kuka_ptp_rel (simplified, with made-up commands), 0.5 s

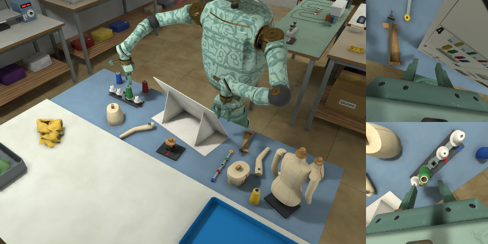R joints 56 66 -64 88 102 -93 -113, 459 -446 159, 0 -1 -100, -33 -94 1, 53. L joints 74 46 -110 134 80 -92 143, 275 172 137, 0 1 -100, 34 -94 0, 44. Torso joints 338. Base. Camera 1227 891 1135, -51 -56 -66, -74 68 0

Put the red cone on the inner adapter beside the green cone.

R: PTP_REL {A1 -11.30, A2 16.19, A3 -1.17, A4 17.30, A5 -4.28, A6 15.40, A7 -1.19}
L: PTP_REL {A1 0.00, A2 0.06, A3 0.03, A4 -0.08, A5 0.02, A6 0.10, A7 -0.17}
